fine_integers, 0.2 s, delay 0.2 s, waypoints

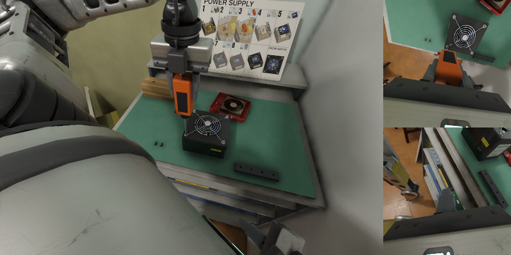R 231 -13 29, 17 76 -63, 86 20 47, 0. L 298 273 272, -1 -1 -100, 51 -86 0, 42. Base. Head 44 51. Camera 94 52 507, 45 44 -78, 69 -72 0
23093,-1315,2942,-13996,-21822,-11608,0,29764,27258,27215,30229,8234,-275,4185,0,0,0,7655,8893

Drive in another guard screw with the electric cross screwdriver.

23116,-1278,2918,-14001,-21822,-11593,7,29800,27280,26722,30281,8051,-239,3182,-11,6,-1,7641,8882
